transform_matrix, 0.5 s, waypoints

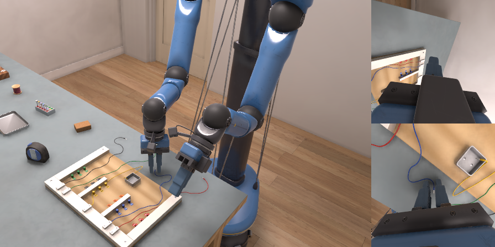R 549 87 24, 12 15 -98, 79 -61 0, 16. L 680 310 183, 74 7 -67, 67 6 74, 0. Camera 1115 710 821, -61 -54 -58, -69 72 6
right matrix: 0.600 0.791 0.115 0.549 0.776 -0.611 0.153 0.087 0.192 -0.002 -0.981 0.024; gripper: 0.016
left matrix: -0.091 0.670 0.737 0.680 0.996 0.062 0.066 0.310 -0.001 0.740 -0.673 0.183; gripper: 0.000

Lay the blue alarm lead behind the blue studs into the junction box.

right matrix: 0.618 0.778 0.110 0.549 0.767 -0.628 0.131 0.088 0.171 0.003 -0.985 0.012; gripper: 0.000
left matrix: -0.090 0.670 0.737 0.679 0.996 0.062 0.066 0.309 -0.001 0.740 -0.673 0.183
